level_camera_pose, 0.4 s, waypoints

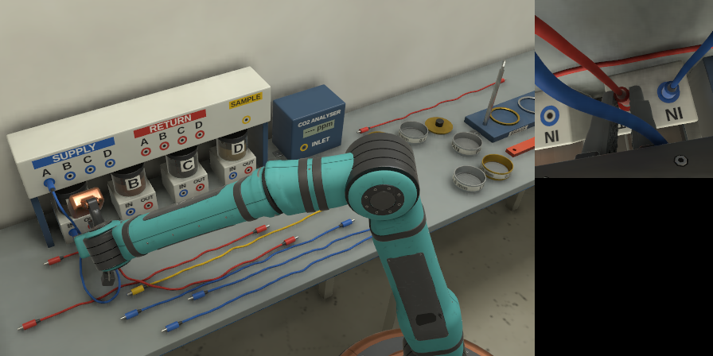R -392 1013 930, -38 61 70, -88 0 -48, 12. Camera 1056, 0 67 74, 100 -1 0
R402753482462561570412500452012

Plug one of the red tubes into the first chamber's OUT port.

R400753486462560570412500452000
